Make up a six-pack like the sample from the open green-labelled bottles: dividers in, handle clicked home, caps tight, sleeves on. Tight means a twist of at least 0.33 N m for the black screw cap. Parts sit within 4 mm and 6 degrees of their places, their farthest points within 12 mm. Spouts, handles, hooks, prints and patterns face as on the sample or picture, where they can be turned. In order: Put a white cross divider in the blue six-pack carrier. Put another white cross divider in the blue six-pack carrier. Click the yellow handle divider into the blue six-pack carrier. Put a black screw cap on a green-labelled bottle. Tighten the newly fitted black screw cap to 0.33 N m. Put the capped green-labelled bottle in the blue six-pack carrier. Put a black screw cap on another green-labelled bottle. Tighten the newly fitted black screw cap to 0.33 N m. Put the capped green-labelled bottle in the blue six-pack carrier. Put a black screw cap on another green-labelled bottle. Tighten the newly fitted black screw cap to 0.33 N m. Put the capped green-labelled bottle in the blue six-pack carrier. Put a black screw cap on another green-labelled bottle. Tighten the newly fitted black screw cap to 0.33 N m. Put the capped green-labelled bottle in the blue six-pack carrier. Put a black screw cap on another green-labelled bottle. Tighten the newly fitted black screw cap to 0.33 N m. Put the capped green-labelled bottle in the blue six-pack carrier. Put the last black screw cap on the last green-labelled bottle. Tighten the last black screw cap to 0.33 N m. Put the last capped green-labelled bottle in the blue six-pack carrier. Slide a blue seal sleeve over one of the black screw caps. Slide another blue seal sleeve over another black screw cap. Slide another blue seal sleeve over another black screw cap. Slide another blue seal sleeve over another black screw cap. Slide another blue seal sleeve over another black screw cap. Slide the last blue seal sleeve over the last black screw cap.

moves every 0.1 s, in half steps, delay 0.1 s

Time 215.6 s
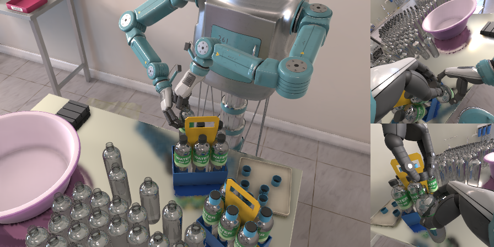C545 R505716467575558467459500409051t516513624i522579625m504580625e447674569 L504692465500596528560478577020t515471624i521437625m504435625e580638430

L509506501499500497500
L509506501
L507508500
L503510499
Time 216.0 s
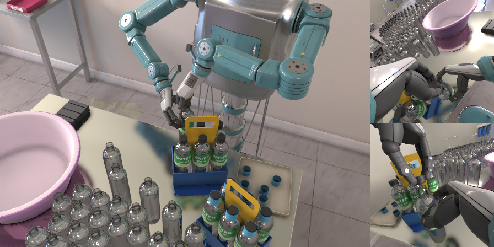C545 R505716467575558467459500409051t516513624i522579625m504580625e447674569 L506694465501596527559477577020t515471624i521437625m504435625e581639429

L501508503
L499504509
Rt500523496i499484498 L500502512497500501500
L500504512483500501500
